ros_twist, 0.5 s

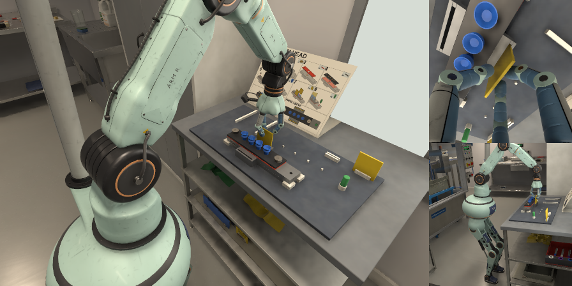R 485 48 96, -3 1 -100, 100 3 -3, 16, tips 0 -19 146, 12 8 145, -13 8 146. Base. Camera -92 -391 597, 48 62 -62, 78 -62 -2

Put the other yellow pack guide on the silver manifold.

twist: {linear: {x: 0.000, y: 0.000, z: 0.031}, angular: {x: 0.00, y: 0.00, z: 0.00}}
gripper: {position: 0.021}
thumb: {thumb_x: 0.000, thumb_y: 0.004, thumb_z: 0.001}
index: {index_x: 0.001, index_y: 0.002, index_z: 0.002}
middle: {middle_x: 0.000, middle_y: 0.000, middle_z: 0.000}
cmd_vel: {linear: {x: 0.000, y: 0.000}, angular: {z: 0.000}}
